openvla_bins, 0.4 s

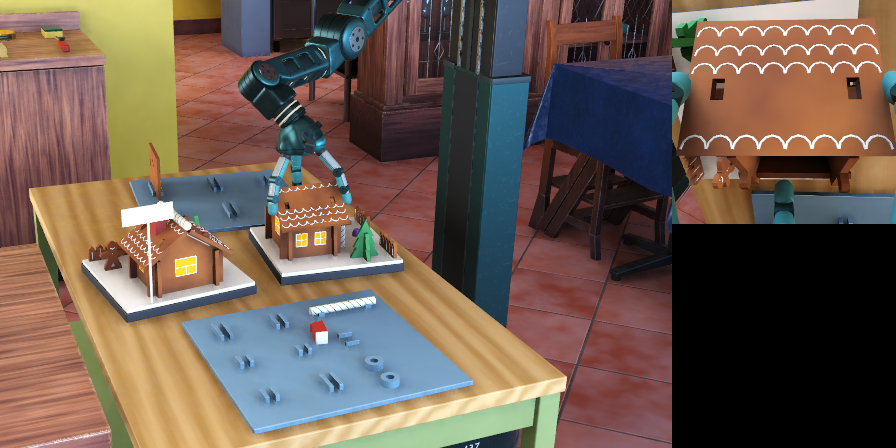R -60 -50 1943, 8 96 27, -96 1 27, 139, tips 0 -82 152, 73 42 151, -58 34 156. Base. Camera 783, 2 -93 -36

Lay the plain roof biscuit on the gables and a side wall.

127 129 130 127 123 132 214 128 128 128 128 128 128 128 128 128 128 128 128
